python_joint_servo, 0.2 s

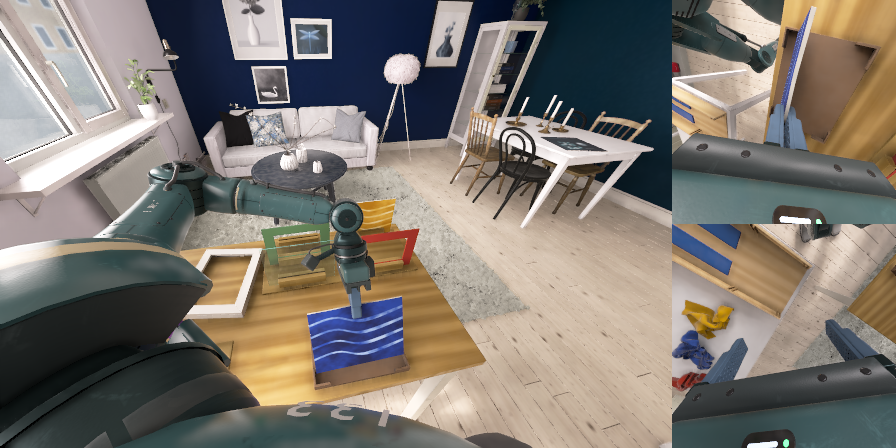R joints -4 112 20 112 -64 95 -152, 350 -389 366, 0 0 -100, 0 100 0, 110. L joints 80 57 -95 115 104 -73 8, 343 167 140, -28 -33 -90, 65 63 -43, 4. Torso joints 449. Base. Head 35 38. Camera 100 49 582, 65 45 -61, 57 -82 0
right.servo_j([-0.077, 1.961, 0.355, 1.952, -1.108, 1.661, -2.653])
right.gripper.move(0.110)
left.servo_j([1.394, 0.996, -1.654, 2.007, 1.822, -1.278, 0.142])
left.gripper.move(0.004)
torso.move(0.449)
base.move(0.000, 0.000, 0.000)
head.move(0.609, 0.662)

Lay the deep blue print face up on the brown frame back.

left.servo_j([1.392, 0.996, -1.656, 2.008, 1.819, -1.278, 0.144])
left.gripper.move(0.000)
